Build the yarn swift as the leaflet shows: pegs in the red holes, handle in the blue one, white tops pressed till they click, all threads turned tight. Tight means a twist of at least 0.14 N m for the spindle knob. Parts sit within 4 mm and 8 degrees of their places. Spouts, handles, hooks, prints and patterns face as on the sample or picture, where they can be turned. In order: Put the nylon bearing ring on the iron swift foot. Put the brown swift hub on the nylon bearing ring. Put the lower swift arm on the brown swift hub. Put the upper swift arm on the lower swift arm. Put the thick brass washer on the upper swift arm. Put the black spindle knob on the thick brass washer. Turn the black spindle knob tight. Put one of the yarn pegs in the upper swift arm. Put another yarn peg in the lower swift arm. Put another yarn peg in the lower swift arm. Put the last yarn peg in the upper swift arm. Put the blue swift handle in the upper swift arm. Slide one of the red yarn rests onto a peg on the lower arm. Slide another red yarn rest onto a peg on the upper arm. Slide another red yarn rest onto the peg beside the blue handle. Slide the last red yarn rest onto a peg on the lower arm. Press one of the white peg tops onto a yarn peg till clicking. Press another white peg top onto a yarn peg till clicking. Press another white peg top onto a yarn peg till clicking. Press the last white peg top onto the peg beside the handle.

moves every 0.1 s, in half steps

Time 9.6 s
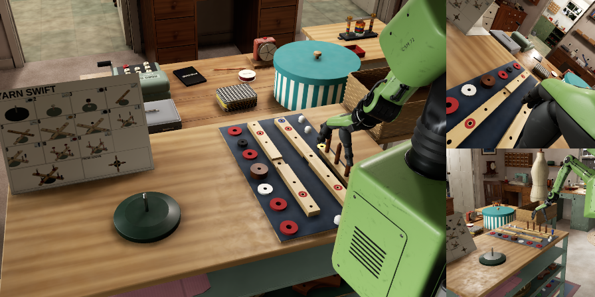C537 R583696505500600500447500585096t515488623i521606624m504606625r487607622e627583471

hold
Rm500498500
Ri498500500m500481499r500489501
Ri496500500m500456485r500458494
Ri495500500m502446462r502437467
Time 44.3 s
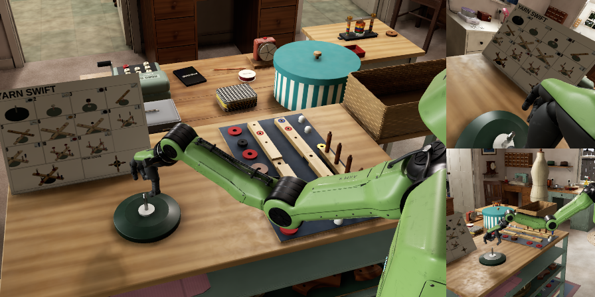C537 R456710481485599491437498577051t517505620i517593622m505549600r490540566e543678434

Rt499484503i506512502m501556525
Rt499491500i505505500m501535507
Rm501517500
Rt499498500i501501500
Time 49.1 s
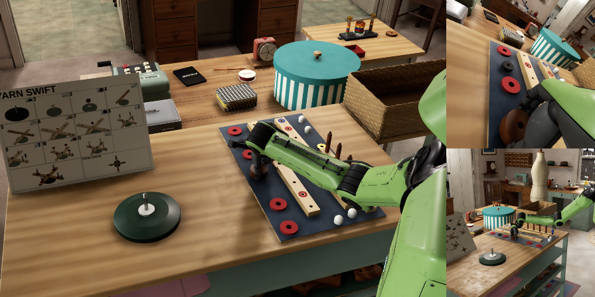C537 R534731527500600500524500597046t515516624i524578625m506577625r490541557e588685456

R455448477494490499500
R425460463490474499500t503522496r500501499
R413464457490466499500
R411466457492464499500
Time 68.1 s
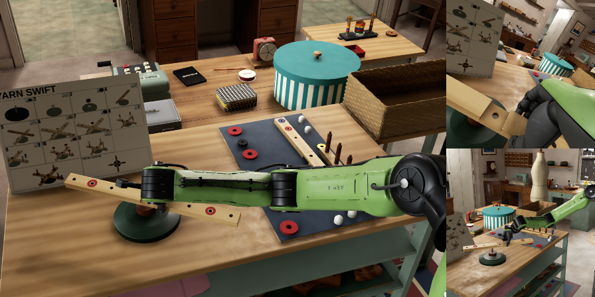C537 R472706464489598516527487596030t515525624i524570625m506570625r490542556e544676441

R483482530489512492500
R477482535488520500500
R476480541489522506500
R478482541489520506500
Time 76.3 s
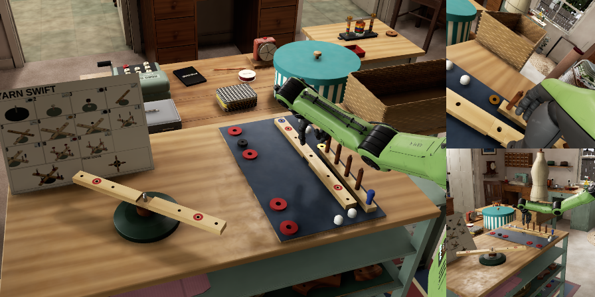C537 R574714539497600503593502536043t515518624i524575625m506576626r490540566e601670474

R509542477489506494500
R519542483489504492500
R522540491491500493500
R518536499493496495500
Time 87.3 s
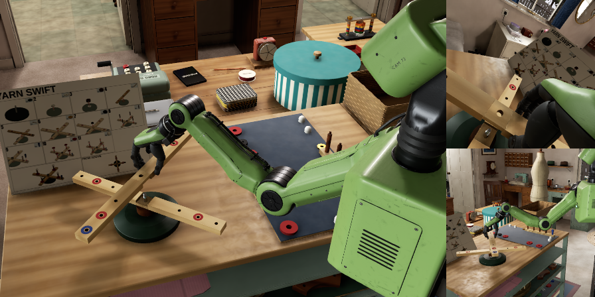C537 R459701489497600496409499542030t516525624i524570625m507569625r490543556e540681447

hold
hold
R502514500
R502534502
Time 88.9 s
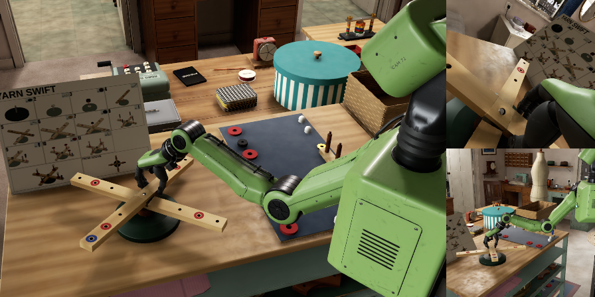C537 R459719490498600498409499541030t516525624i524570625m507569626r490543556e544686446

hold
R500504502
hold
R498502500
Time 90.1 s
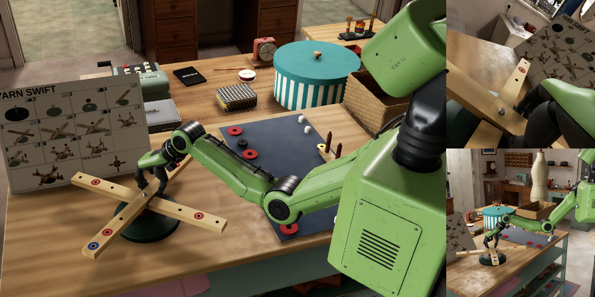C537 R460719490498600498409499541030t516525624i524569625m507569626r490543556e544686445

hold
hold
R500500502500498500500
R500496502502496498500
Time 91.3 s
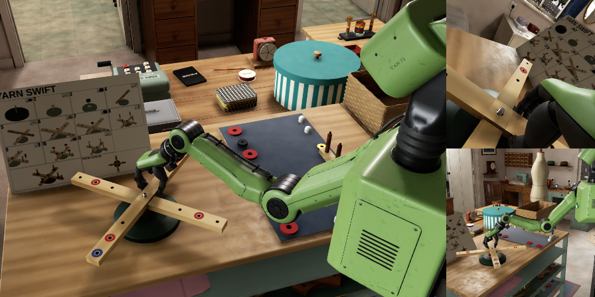C537 R459719490500600500408500538030t516525624i524570625m507570626r490543556e544686446

R498498502
R498500500
R500500500
R502500498
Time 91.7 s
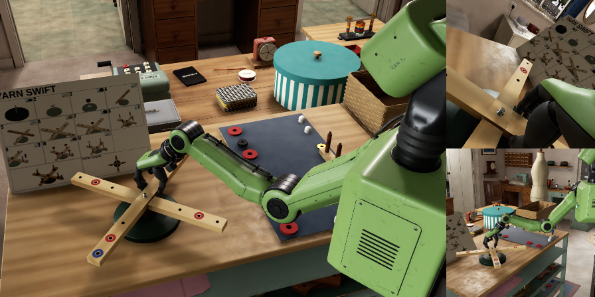C537 R459720490499600500408499538030t516525624i524570625m507570626r490543556e544686446

hold
R504500501
hold
R502498502
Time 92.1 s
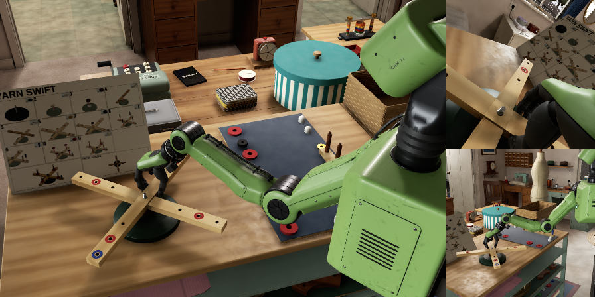C537 R460720490499600500408500538030t516525624i524570625m507570626r490543556e544686446

R500498502
R500500502
hold
R500498502
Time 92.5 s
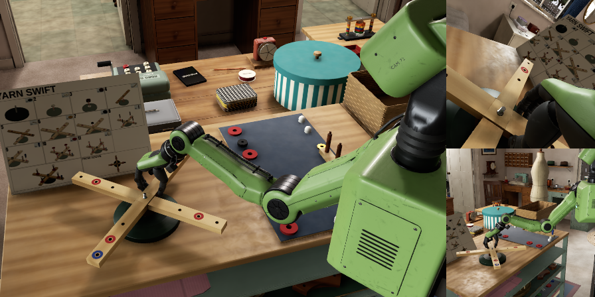C537 R460720490500600500408500538030t516525624i524570625m507570626r490543556e544686446

hold
hold
R500502502
R500508502t501528491i498486496m499487496
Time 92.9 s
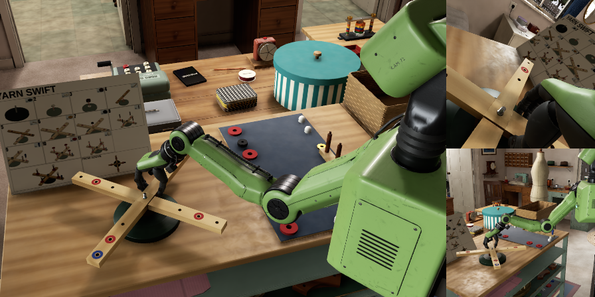C537 R459721490500600500408500538030t516525624i524570625m507570626r490543556e544686446

Rt500510498i499495499m500495499
Rt500499500i500501500m500501500
Rt500498500i500502500m500502500
Rt500498500i500503500m500503500
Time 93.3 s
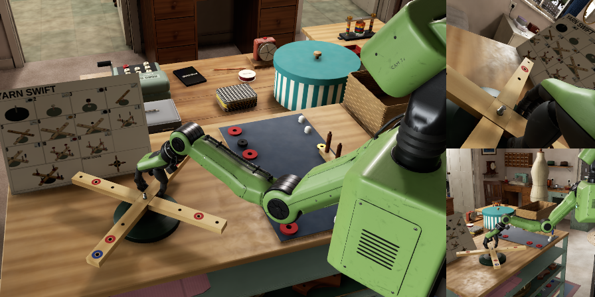C537 R459721490499600500408499538035t516522624i524572626m507572626r490543556e544686446

Rt500497500i500504500m500504500
Rt499492500i500507500m500506500r500498504
Rt499494500i500504500r500497506
Rt499497500m499502499r500498507
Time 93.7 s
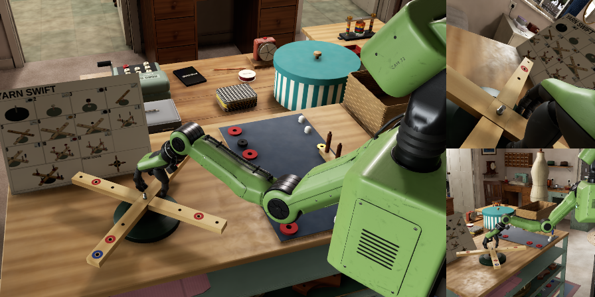C537 R459721490499600500408499538047t515516625i524578626m507578626r490540561e544686446

Rr500500506
hold
Rt500501500r500500502
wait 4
R500500498
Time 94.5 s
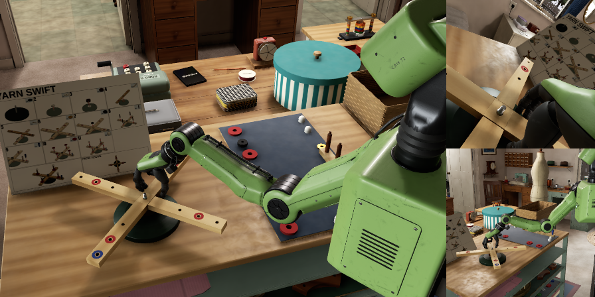C537 R459721490499600500408499538046t515516625i524578626m506577625r490540566e544686446

hold
hold
hold
R500484500
R500468500
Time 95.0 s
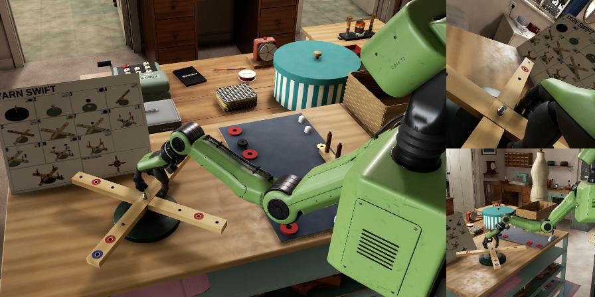C537 R460720490499600500408499538046t515516625i524578626m506578625r490540566e544686446

R500462500
R500466500500498500500
R500480500
hold
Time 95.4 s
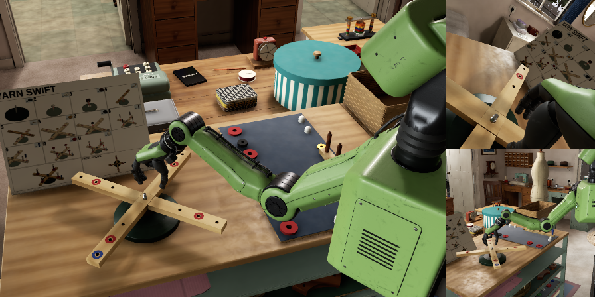C537 R459713490499600500407499538046t515516625i524578626m506578625r490540566e543685446

R500500500
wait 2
Rt500497501i499504501m500495498
Rt500488501i497513501m499480488
Rt500479500i495521500m499472472
Rt500477498i494521497m500474459
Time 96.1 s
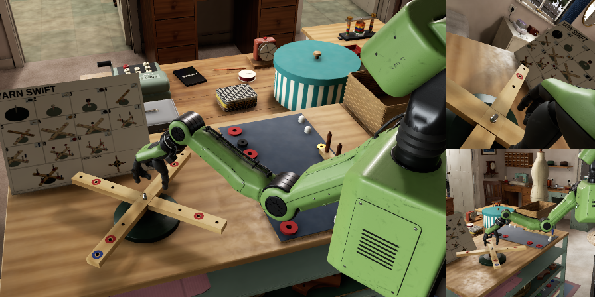C537 R459713490499600500407499538055t515504626i521592627m505556610r490540566e543685446

Rt500484497i494513496m501488465
Rt500492498i496505498m501496484
Rm500499494
Rm500500497
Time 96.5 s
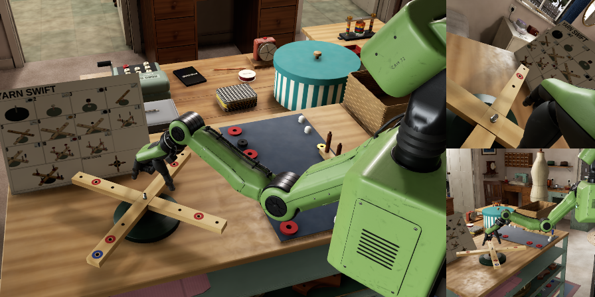C537 R459713490499600500407499538071t515488623i515604624m506543577r490540566e543685446

hold
R500498500t500504501i500496501
R500488500t500512502i500489502
R500478500t500514501i500488501
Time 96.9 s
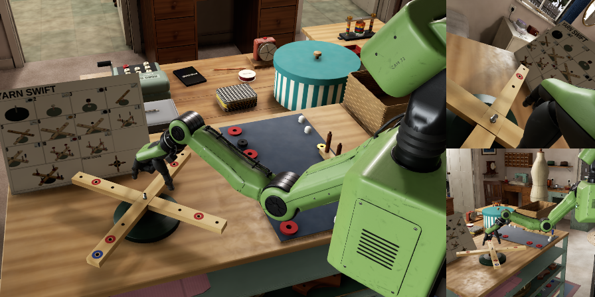C537 R460712490499600500407499538064t515493624i515600625m506544575r490540566e542684446

R500484498t500512498i500487495
Rt500509493i500489490
R500500500t500511485i500488483
Rt501510485i501490487
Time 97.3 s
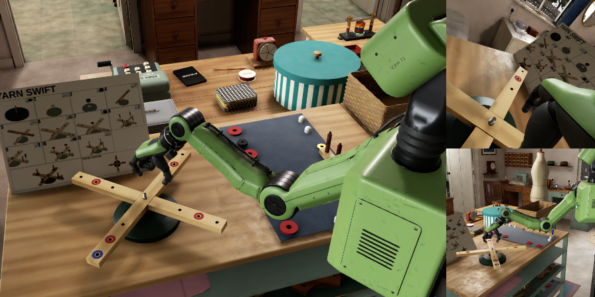C537 R460710490499600500407499537038t515510617i515581614m506544575r490540566e542684447

Rt501509489i501497493
Ri500497499 B500500504
Ri500498500 B500500515
Rt500502499m500500499 B500500526
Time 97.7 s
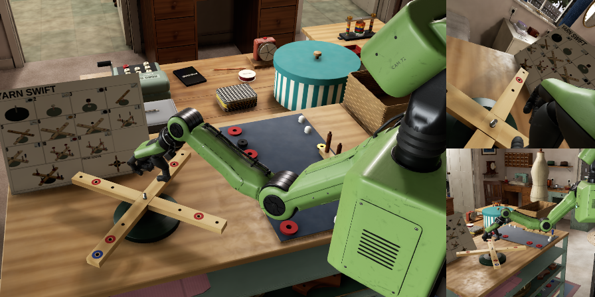C537 R458710488499600500407499536026t516519606i516575608m506544575r490540566e541684446

R496500497t500501500 B499500528
B500500517
R502498500
hold
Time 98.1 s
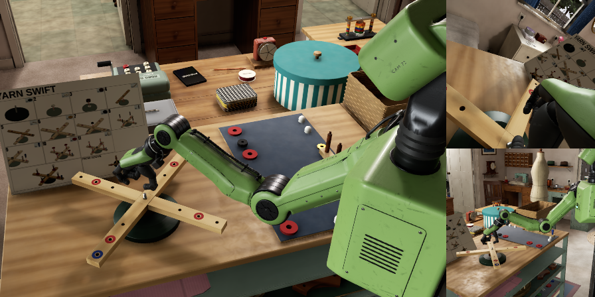C537 R451710480499600500405499531025t516520606i516575608m506544574r490540566e537684443

hold
hold
R498500498
hold
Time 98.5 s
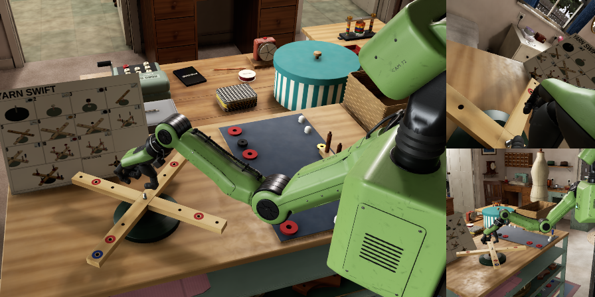C537 R452710481499600500405499531025t516520606i516575608m506544574r490540566e537684443

hold
R522500515495508493500
R544500529492516487500
R559500537488522484500
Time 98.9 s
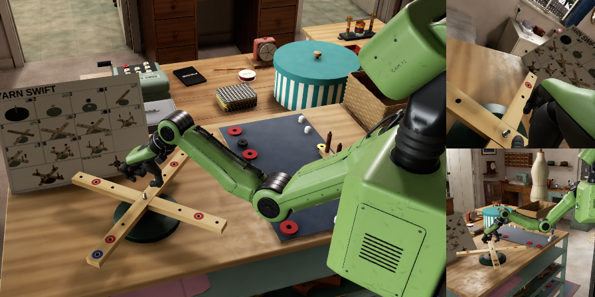C537 R457710484504600497407505536025t516520606i516575608m506544574r490540566e538684446

R567502542487526482500
R569502542487528480500
R569502542489528480500
R569500542491530480500
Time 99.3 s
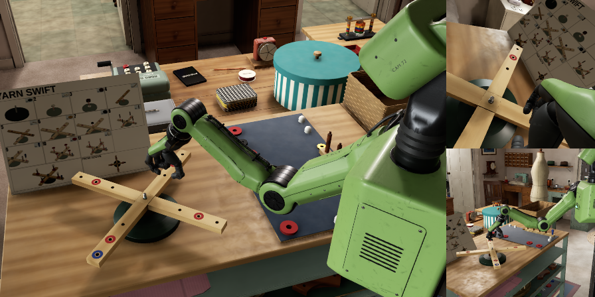C537 R472711492516598485418521554024t516520606i516574608m506544574r490540566e543685453

R567502542491530480500
R567500542490530482500
R565500542492530483500
R565502540492530483500
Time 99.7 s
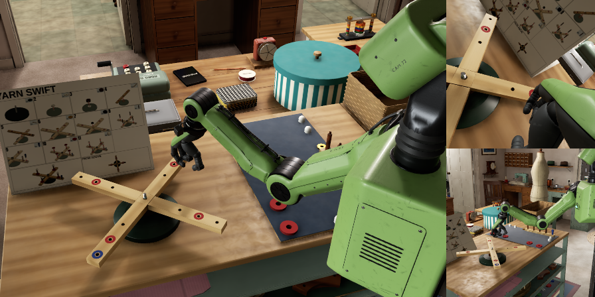C537 R486711501524594474436535569024t516520606i516574608m506544574r490540566e548684461

R565502540493530481500
R565500540494530483500
R565500540496532483500
R567500540500530486500
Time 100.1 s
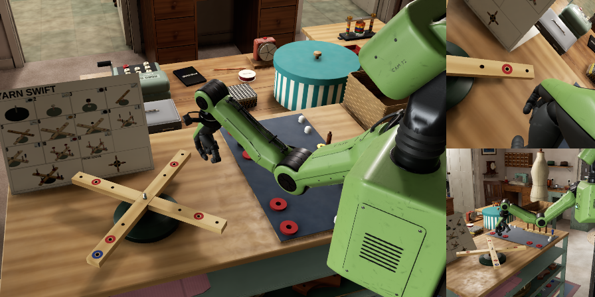C537 R500711509528589464460545579024t516520606i516574608m506544574r490540566e553683468

R571500543504528488500
R582502546511522492500
R589502552517516492500
R593500552520516491500
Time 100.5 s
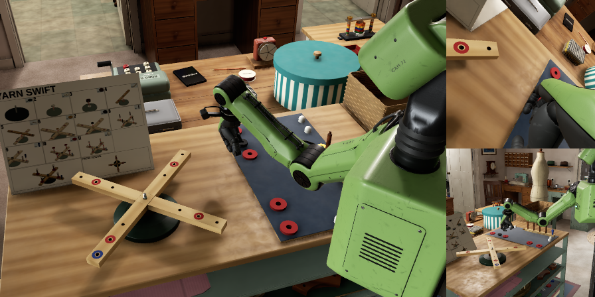C537 R517711519528590466477541588024t516520606i516574608m506544574r490540566e564685474

R593500554518520490500
R593500554516522488500
R591500554516524488500
R589500552514528488500
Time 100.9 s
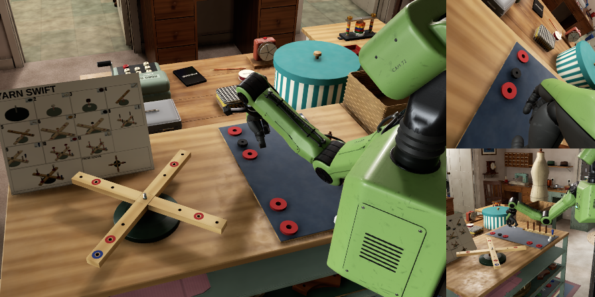C537 R538711531530591473495530595024t516520606i516574608m506544574r490540566e579686480

R588500549510530487500
R582500546510530489500
R574502543509532491500
R569502538509534493500
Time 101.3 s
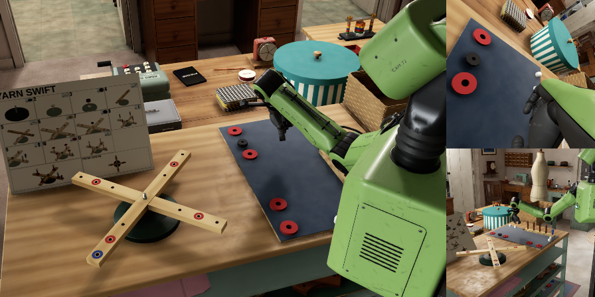C537 R555711541531591472520522595024t516520606i516574608m506544574r490540566e589682485

R565500536509534493500
R562500533507534495500
R556500531507534495500
R551500528508536497500
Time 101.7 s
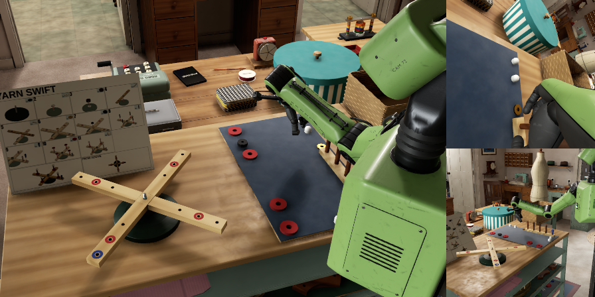C537 R568711549527591469545516588024t516520606i516574608m506544574r490540566e594678489

R545498525508536499500
R541500522506534499500
R538500520508534499500
R534500519510534499500
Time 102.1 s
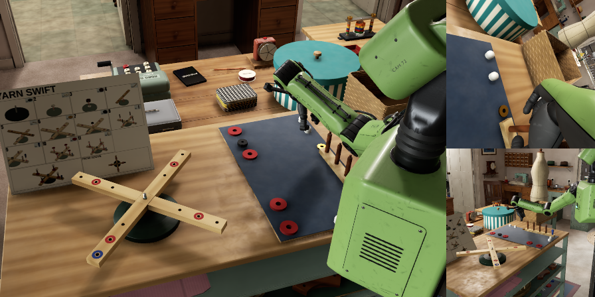C537 R577711554519593469568511573024t516520606i516574608m506544574r490540566e595674492

R530500515510534501500
R526500514512534502500
R523502511514534502500
R519504509514532500500
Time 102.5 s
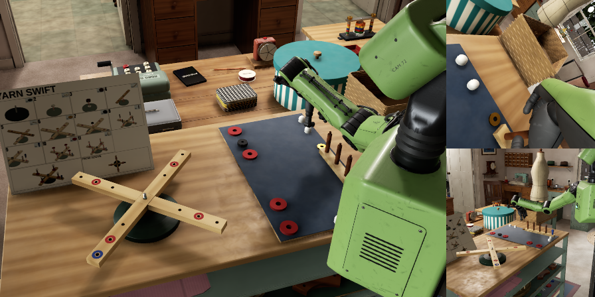C537 R583712558510596473584506554024t516520606i516574608m506544574r490540566e595671494

R519512509514530500500
R524542514512516500500
R530572519512498498500
R521582511508486499500
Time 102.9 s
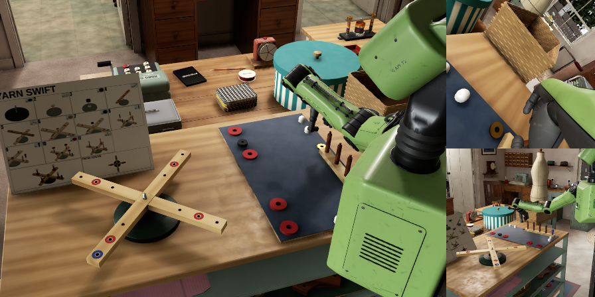C537 R588721561508598481590501544024t516520606i516574608m506544574r490540566e596673493

R506570503504484501500
R498540500502490500500
R498512500
hold
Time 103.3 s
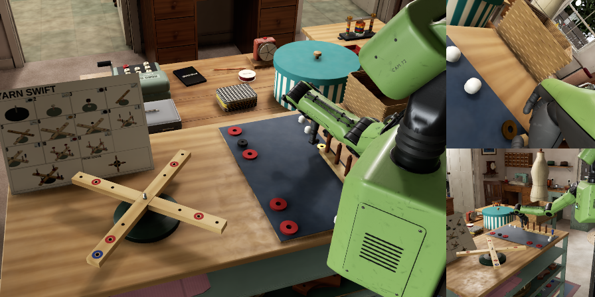C537 R589731562509598484586501550024t516520606i516574608m506544574r490540566e597676490

hold
R500500500
R500502500500498500500
R498520498500490500500
R499536496500484500500
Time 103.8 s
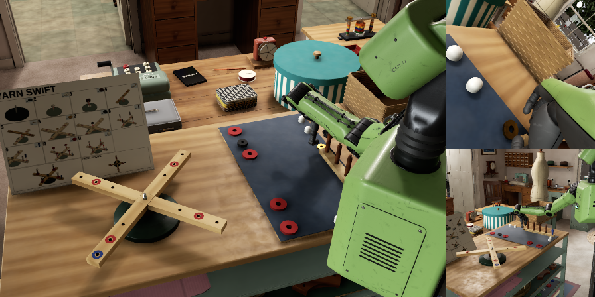C537 R589732562509598484585501553024t516520606i516574608m506544574r490540566e597677490

R499538496500484500500
R498526500500486500500
R500514500
hold
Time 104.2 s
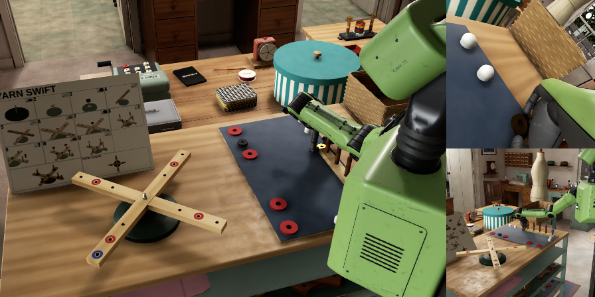C537 R589738561511598485579500561024t516520606i516574607m506544574r490540566e599679488

hold
Rt500503500i500497501
Rt500504500i500496501
hold
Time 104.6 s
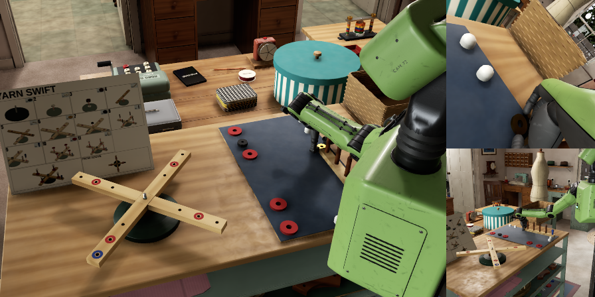C537 R589738561511598486579500561021t516522606i517573607m506544574r490540566e599679488

Rt501503500i501496501
Rt501503500i501496501
hold
Rt500502500i500495501
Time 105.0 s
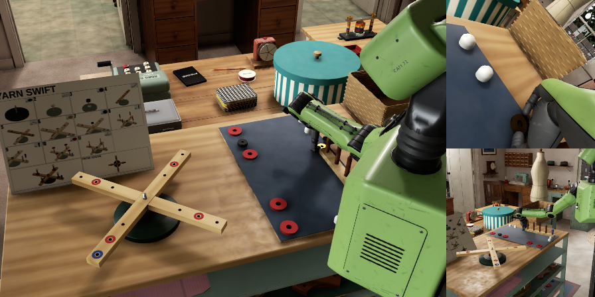C537 R589738561511598486580500561017t517526606i517572607m506544574r490540566e599679488

Rt500502500
Rt500502500
Rt500502500i500495500
Ri501495500
Rt501502500i501495500
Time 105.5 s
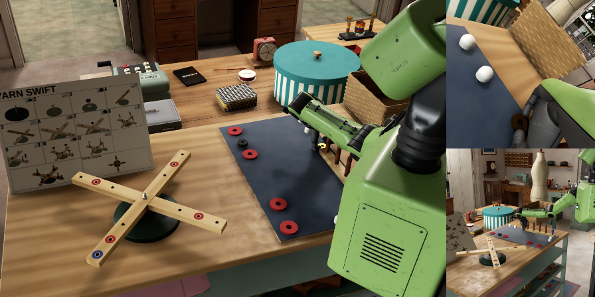C537 R589737561511598486579500561013t517528606i517569607m506544574r490540566e599679488

Rt500498500i501495500
Rt500497500
Rt500500499i500498499
Rt500504499i500496499m500500499r500500499
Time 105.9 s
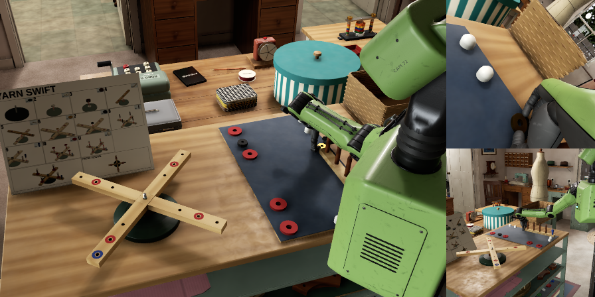C537 R589738561511598486579500561014t517527606i517568607m506544574r490540566e599679488

Rt500505499m500500497r500500497
Rt500503499
Rr500501498
Rm500500499
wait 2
R496500497498502500500
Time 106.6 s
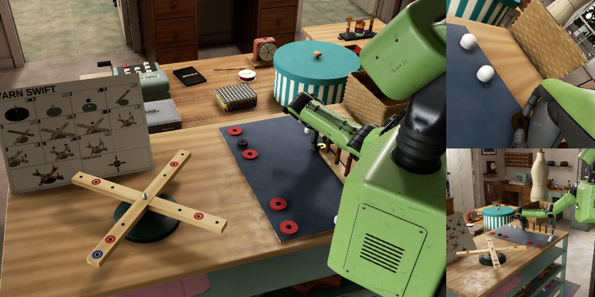C537 R589738561511598485579500561012t517529605i517568607m506544570r490541562e599679488

R496494497498506500500
R498486500500510500500
R500478500500512500500t501503500i501496499
R500470500500512500500t501504499i501495498m500500499r500500499
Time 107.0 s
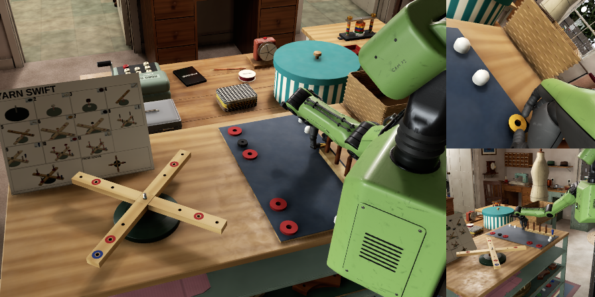C537 R588734561510598484584501555012t517528606i518566607m506544570r490541562e598678489

R500470500500512500500t501505499i501495498
R500480500500510500500t500506498i500495498m500500499
Rt500505499i500496500m500500499r500500499
Rt500499502i500500503m500500505r500499505
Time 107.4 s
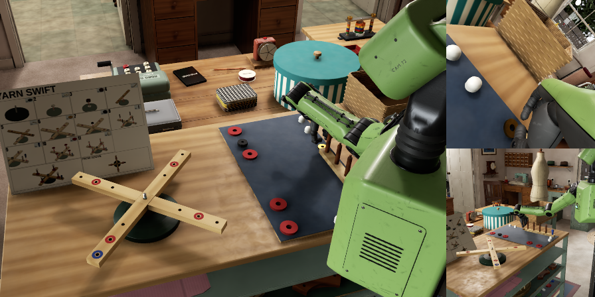C537 R588731561509598484587501550002t518535604i518560606m506544569r490541561e597676490

Rt500500502i500498502r500499505
Rt499501501i500497501
Rt499503500i500495500
Rt500503500i501495500
